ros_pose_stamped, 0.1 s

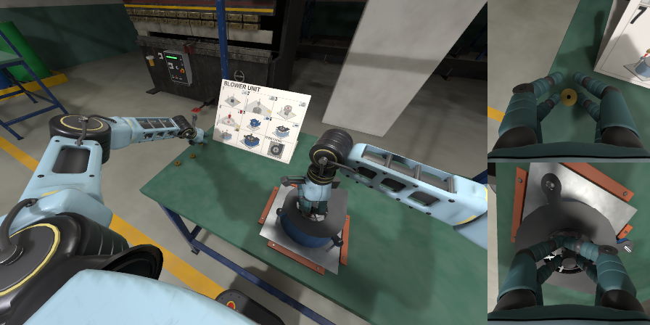R 438 -19 107, 2 -6 -100, 91 41 0, 0, tips 19 -11 128, 19 0 123, -19 18 131, -19 -17 131. L 624 539 29, 61 21 -76, 33 -94 0, 13, tips 18 13 131, 19 -16 131, -19 -19 131, -19 20 131. Base. Head 27 46. Camera 126 39 551, 62 31 -72, 45 -89 0
right_pose: {position: {x: 0.4381, y: -0.0190, z: 0.1073}, orientation: {x: 0.544, y: 0.839, z: -0.017, w: 0.025}}
right_gripper: {position: 0.0000}
right_thumb: {thumb_x: 0.0186, thumb_y: -0.0106, thumb_z: 0.1278}
right_index: {index_x: 0.0186, index_y: -0.0005, index_z: 0.1230}
right_middle: {middle_x: -0.0186, middle_y: 0.0182, middle_z: 0.1310}
right_ring: {ring_x: -0.0186, ring_y: -0.0172, ring_z: 0.1307}
left_pose: {position: {x: 0.6238, y: 0.5389, z: 0.0291}, orientation: {x: -0.926, y: -0.156, z: -0.339, w: 0.059}}
left_gripper: {position: 0.0127}
left_thumb: {thumb_x: 0.0183, thumb_y: 0.0134, thumb_z: 0.1310}
left_index: {index_x: 0.0186, index_y: -0.0155, index_z: 0.1309}
left_middle: {middle_x: -0.0186, middle_y: -0.0192, middle_z: 0.1313}
left_ring: {ring_x: -0.0186, ring_y: 0.0195, ring_z: 0.1314}
base: {forward: 0.0000, left: 0.0000, turn_left: 0.000}
head: {pan: 0.471, tilt: 0.800}

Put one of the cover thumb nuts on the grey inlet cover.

right_pose: {position: {x: 0.4384, y: -0.0196, z: 0.1081}, orientation: {x: 0.540, y: 0.841, z: 0.000, w: 0.001}}
right_gripper: {position: 0.0169}
right_thumb: {thumb_x: 0.0185, thumb_y: -0.0221, thumb_z: 0.1303}
right_index: {index_x: 0.0186, index_y: 0.0202, index_z: 0.1300}
right_middle: {middle_x: -0.0186, middle_y: 0.0192, middle_z: 0.1300}
right_ring: {ring_x: -0.0186, ring_y: -0.0193, ring_z: 0.1297}
left_pose: {position: {x: 0.6239, y: 0.5389, z: 0.0291}, orientation: {x: -0.926, y: -0.156, z: -0.339, w: 0.059}}
left_gripper: {position: 0.0000}
left_thumb: {thumb_x: 0.0183, thumb_y: 0.0022, thumb_z: 0.1259}
left_index: {index_x: 0.0186, index_y: 0.0023, index_z: 0.1233}
left_middle: {middle_x: -0.0186, middle_y: 0.0023, middle_z: 0.1228}
left_ring: {ring_x: -0.0186, ring_y: -0.0026, ring_z: 0.1229}
base: {forward: 0.0001, left: 0.0000, turn_left: 0.000}
